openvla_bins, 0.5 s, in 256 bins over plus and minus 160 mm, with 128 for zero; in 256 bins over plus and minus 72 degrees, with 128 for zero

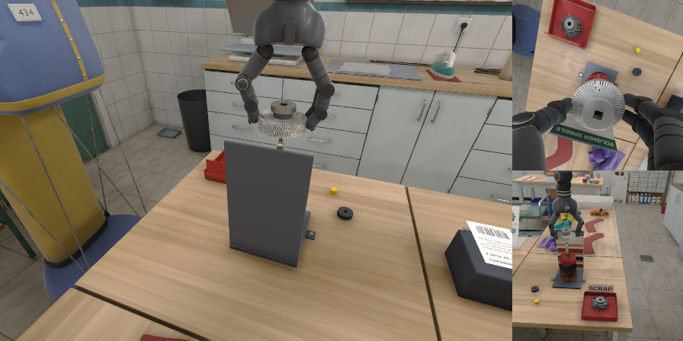R 48 -104 484, -2 84 54, 100 6 -6, 81, tips 0 -52 177, 15 51 178, -15 52 178. Camera 460, 1 -84 -54

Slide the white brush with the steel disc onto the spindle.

128 136 133 128 128 128 112 128 128 128 128 128 128 128 128 128
